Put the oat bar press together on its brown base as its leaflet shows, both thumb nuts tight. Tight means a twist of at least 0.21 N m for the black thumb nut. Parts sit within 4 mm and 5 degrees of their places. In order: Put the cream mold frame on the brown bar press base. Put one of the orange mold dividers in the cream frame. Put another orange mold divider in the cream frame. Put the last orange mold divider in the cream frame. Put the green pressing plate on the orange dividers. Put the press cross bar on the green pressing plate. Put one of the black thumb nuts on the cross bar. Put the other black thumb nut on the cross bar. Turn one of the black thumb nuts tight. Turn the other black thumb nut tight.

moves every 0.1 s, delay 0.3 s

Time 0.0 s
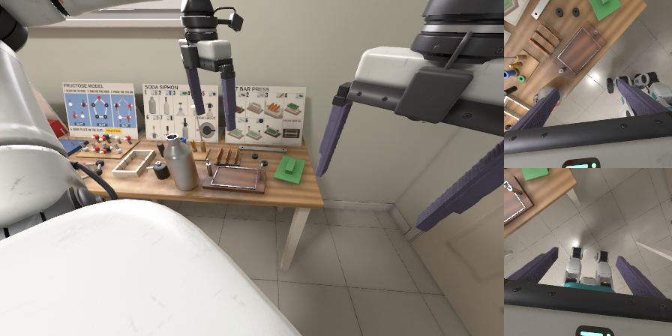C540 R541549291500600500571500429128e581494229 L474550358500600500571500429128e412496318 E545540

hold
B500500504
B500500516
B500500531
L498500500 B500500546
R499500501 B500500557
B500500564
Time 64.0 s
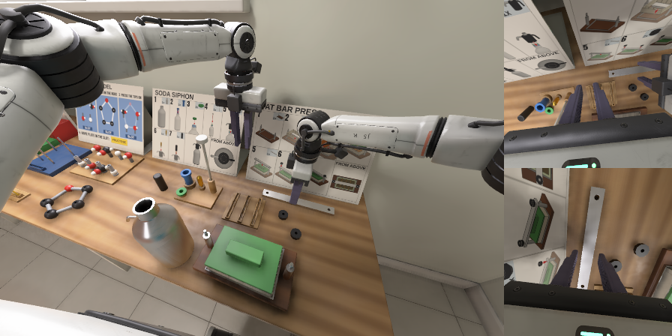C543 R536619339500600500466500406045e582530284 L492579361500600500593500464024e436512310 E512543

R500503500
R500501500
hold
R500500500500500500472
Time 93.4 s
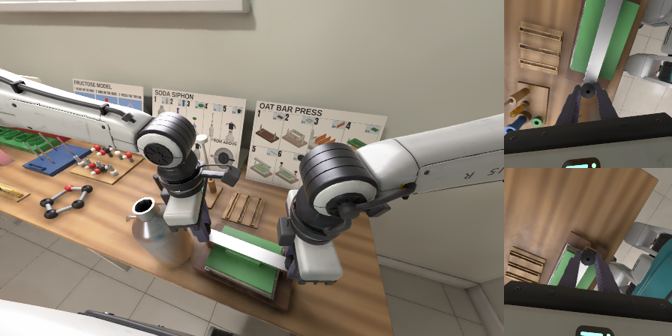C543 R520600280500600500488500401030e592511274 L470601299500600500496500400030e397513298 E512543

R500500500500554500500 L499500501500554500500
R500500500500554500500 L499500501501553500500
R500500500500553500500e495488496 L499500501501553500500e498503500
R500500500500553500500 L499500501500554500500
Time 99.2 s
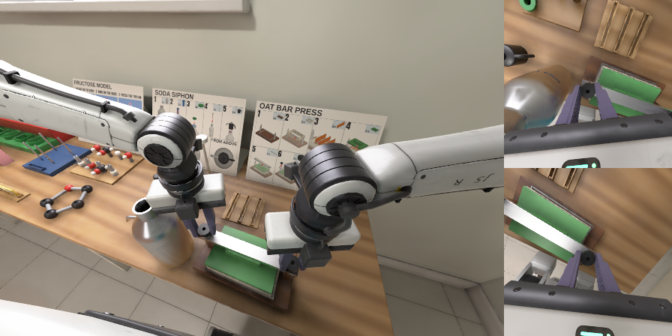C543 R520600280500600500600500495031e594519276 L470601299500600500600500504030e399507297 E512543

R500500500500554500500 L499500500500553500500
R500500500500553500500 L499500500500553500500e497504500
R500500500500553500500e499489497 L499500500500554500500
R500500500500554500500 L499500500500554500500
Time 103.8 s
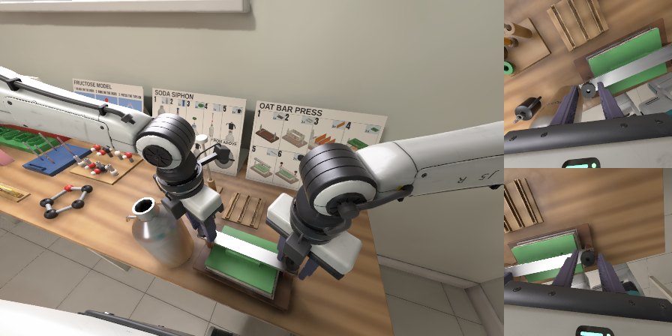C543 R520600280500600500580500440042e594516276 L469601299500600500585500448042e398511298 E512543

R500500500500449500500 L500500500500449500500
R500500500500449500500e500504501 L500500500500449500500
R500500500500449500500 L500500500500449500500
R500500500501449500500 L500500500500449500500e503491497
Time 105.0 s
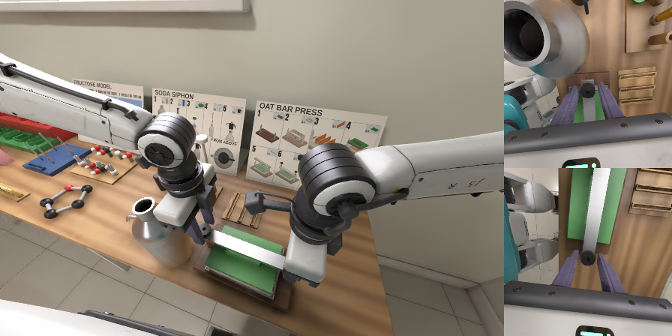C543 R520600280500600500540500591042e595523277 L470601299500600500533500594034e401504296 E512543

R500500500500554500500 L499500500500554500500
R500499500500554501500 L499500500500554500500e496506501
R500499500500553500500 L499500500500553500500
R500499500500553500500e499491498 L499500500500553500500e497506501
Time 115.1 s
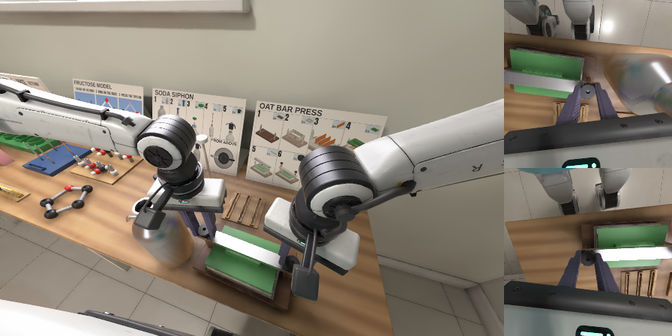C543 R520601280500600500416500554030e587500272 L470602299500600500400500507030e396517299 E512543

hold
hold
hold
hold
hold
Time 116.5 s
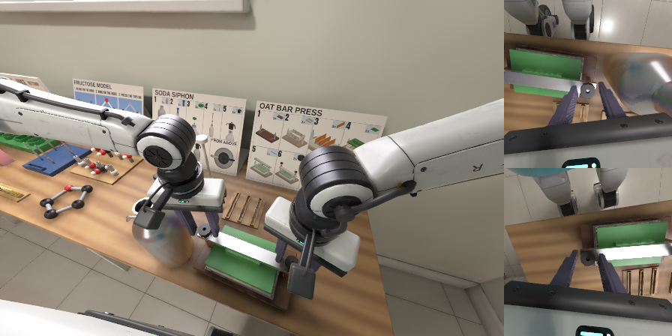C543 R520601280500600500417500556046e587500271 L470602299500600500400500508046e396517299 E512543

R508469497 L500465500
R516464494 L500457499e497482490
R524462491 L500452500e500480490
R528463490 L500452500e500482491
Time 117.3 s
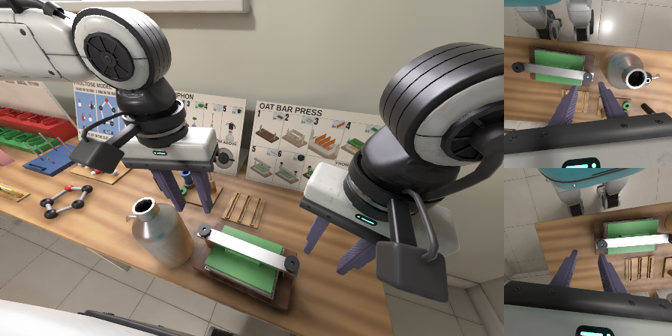C543 R532577276500600501417499556046e601493256 L469572299500600500400500508046e394507293 E512543

hold
R500500500
hold
hold
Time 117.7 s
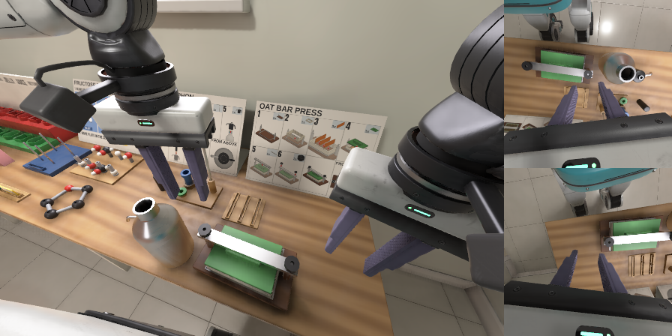C543 R537571274500600501417499556046e607493249 L470564299500600500400500508046e395503291 E512543

hold
hold
hold
hold
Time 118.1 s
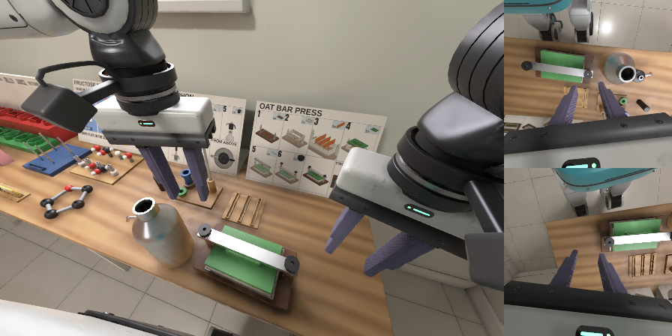C543 R537571274500600500417500556046e607493249 L470564299500600500400500508046e395503291 E512543

hold
hold
hold
hold
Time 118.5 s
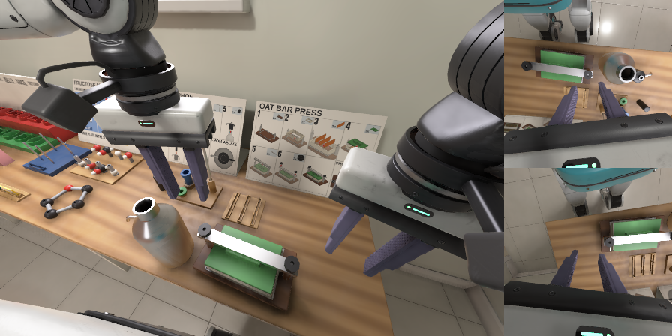C543 R537571274500600500417500556046e607493249 L470564299500600500400500508046e395503291 E512543

done
